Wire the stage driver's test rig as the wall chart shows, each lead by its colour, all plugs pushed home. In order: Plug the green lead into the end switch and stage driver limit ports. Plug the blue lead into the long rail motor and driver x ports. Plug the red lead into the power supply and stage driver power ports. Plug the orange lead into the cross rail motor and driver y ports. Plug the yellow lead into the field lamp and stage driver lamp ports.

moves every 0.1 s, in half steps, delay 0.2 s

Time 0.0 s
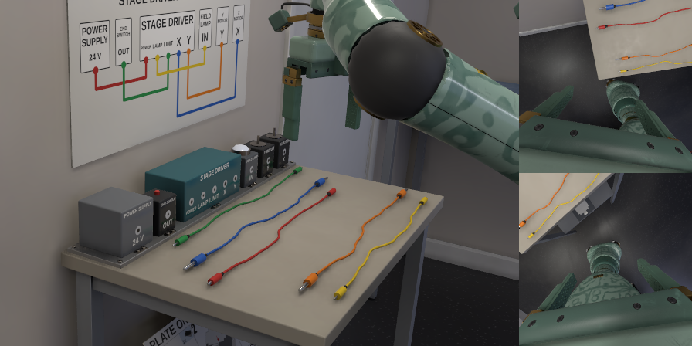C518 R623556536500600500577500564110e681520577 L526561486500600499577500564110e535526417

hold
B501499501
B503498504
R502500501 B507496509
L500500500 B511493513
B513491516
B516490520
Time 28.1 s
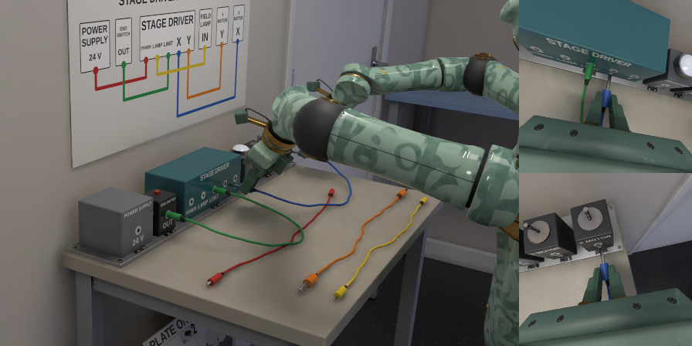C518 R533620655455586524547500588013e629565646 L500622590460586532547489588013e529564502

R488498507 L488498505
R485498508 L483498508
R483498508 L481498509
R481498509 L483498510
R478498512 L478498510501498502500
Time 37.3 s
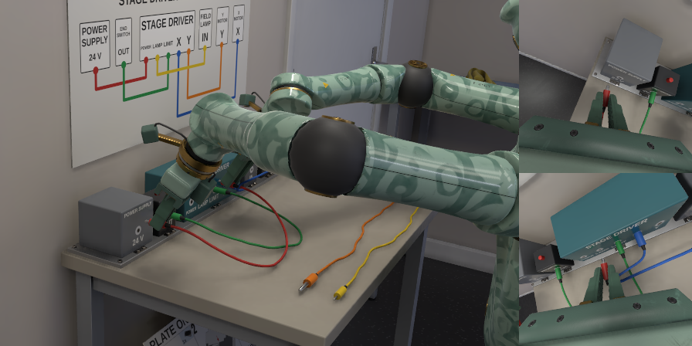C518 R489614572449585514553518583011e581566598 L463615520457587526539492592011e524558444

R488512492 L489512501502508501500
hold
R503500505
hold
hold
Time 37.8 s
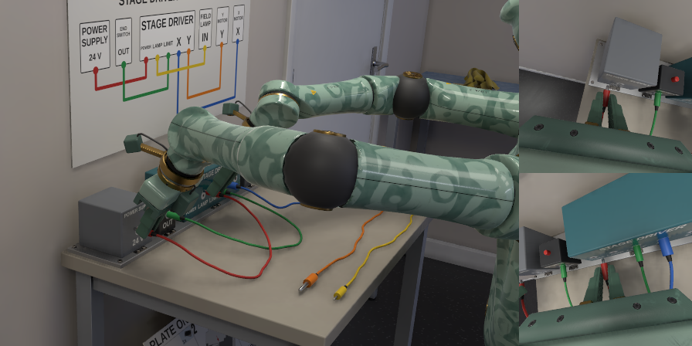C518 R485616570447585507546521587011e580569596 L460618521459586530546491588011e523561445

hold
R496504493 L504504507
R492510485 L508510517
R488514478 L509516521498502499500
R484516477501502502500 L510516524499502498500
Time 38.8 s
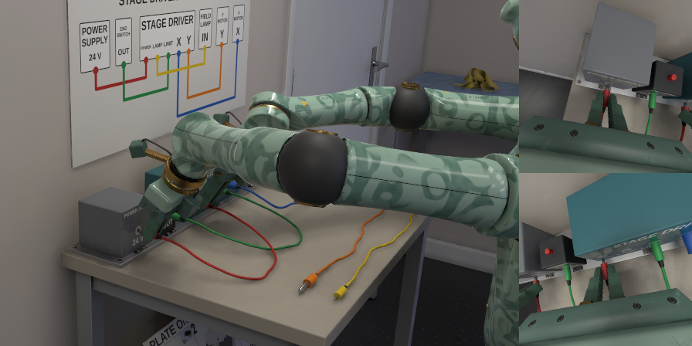C518 R479621565447584508547521586011e577573585 L460622528461587530547491588011e521563452

R483498510 L483500510
R476498512 L478500512
R473498513 L475500514
L478500510
L483500510
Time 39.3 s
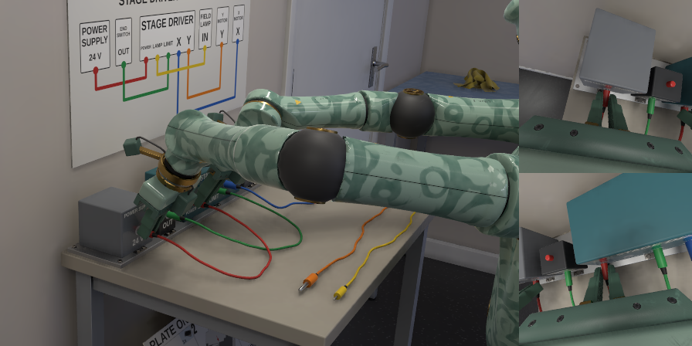C518 R477621566449586507547521586011e576574574 L458622529462588529547491588011e521563456

hold
hold
R491498504501500504500 L493500504501500502500
R500498500499500502512 L500500500500500500512
R502498501 L501500498
L502500499
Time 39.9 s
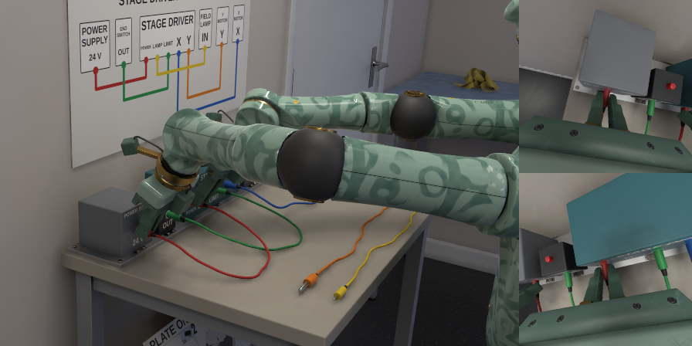C518 R477621566449586508547520586011e576573578 L458622529462588528547492588011e521563456

hold
R502496499500500500500 L502496499
R507488496500502500500 L507490498500498500500
R521472493500506500500 L514480494500494500500
R549456497501516498500 L531462486499488502500
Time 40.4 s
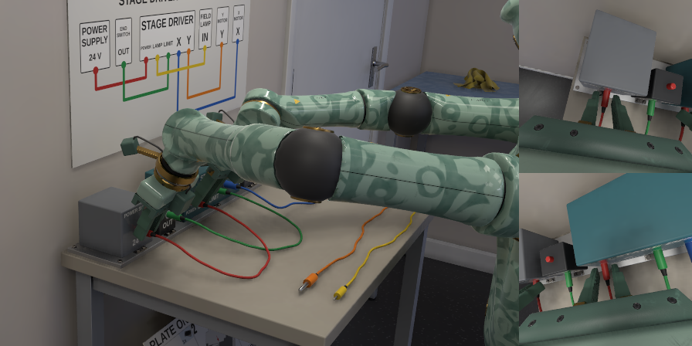C518 R477620566449586508547521586023e576573580 L458622529462588528547492588023e521562455

R573448506502526499500 L545452480499482502500
R596462529504534499500 L562460478499470502500
R606484551503538497512e532456584 L573476477498460501512
R611496563504542495500e536468577 L576488480498456501500
R613498565504542493500e538466565 L575494484498456501500
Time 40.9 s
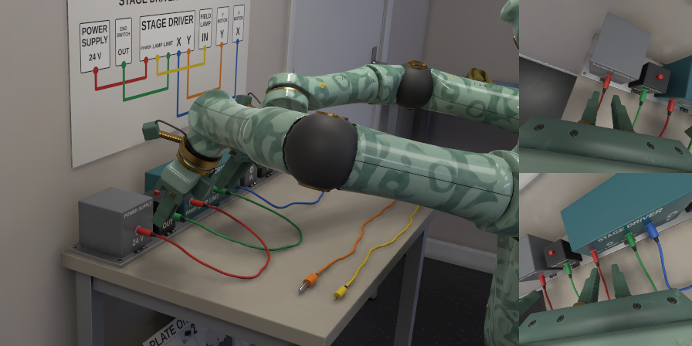C518 R495610569452585521565519574025e583560601 L470613524456588521529492595023e524554447

R611498563504542493500 L575498484496456501500
R613498563504542493500 L576498482496454499500
R611498563502542492500 L575498484496454499500
R611498563503542490500 L575498484496456499500
R611498563503542490500 L575498484496456499500
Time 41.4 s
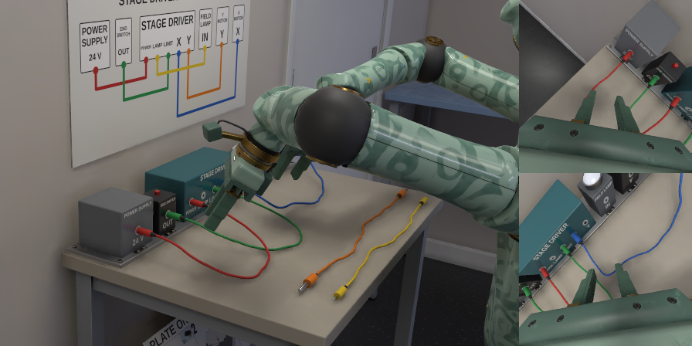C518 R525610586467586539589514544035e595551618 L490611519451587499487494599035e526547451

R612498561502542492500 L576498482496456499500
R613498563502542492500e553492546 L578500483496454499500
R611498563503542490500 L577498484496454499500
R610498560501542490500 L575498484496456499500
R612498561500544492500 L573502483496456499500
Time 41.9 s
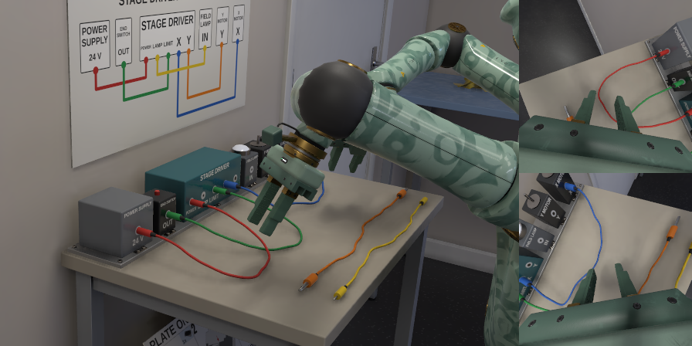C518 R556610603489587549599508508035e610547631 L511611515457587477448497585035e527542460

R610502558500544492500 L568514486497456497500
R601512554500542492500 L560528488497456497500
R574538540500540494500 L538546492499464498500
R542560522499536496500 L518556497499472498500
R519558507501528496500 L505548497499480498500
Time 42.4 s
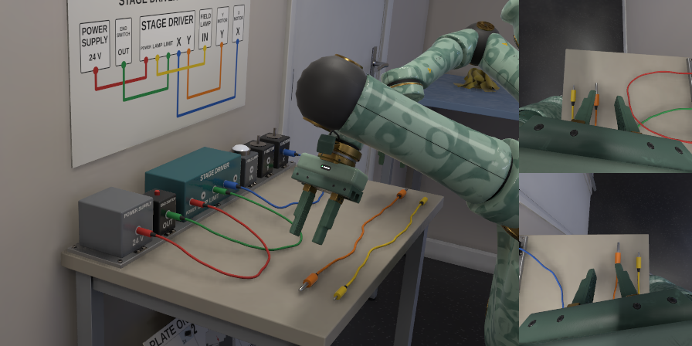C518 R584612619514587548595502469035e628549641 L528615511471586459418499558035e525546468

R506540502501516498500 L501530498500490500500
R502520499500508500500 L502514499502496501500
R502504499
hold
hold
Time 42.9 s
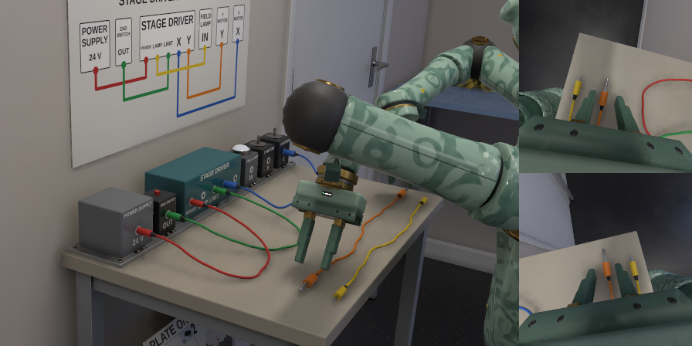C518 R587624621524587544588500452035e626555643 L529625510477587456411500546035e523552470

R501506502 L500506500
R503514503 L500514500
R505524505 L500524500500502500500
R503528505 L501528498
R502526501e498526506 L502524499
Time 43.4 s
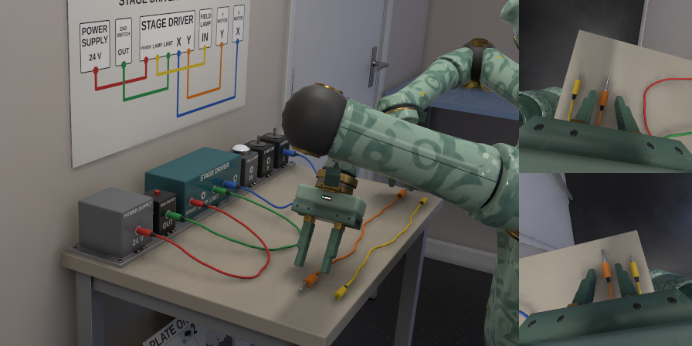C518 R588626621524587544588500452035e626556643 L529627511477587456412500547035e523553470

R502518499500500500482e499520504 L502516501500500500482
R502508501 L500508500
L501502498
hold
R501502498500500500483 L501502498500500500484
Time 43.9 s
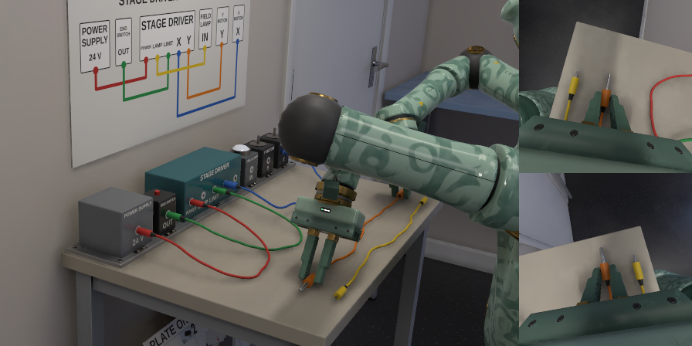C518 R588631622524587544588500452017e626561644 L529632510476587456412500547016e522556471

hold
R502498499500498500500 L500500500
R502486501500496500500 L500486500500504500500
R500466500500490500500 L500466500500510500500
R498434499500482500500 L499434502500518500500e510458486
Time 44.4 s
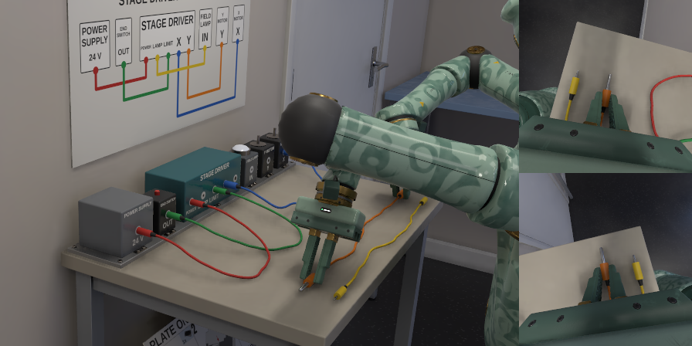C518 R588630622523586545589500453014e626560644 L529631510476587456412500548013e522555471

R491410502500472500500 L497410510499528502500
R471420508500460500500 L490422541501540502500
R449446517499452502500 L481446574501548502500
R433474523501450504500 L472474600503550505500
R425490524501448504500 L470492612507552504500
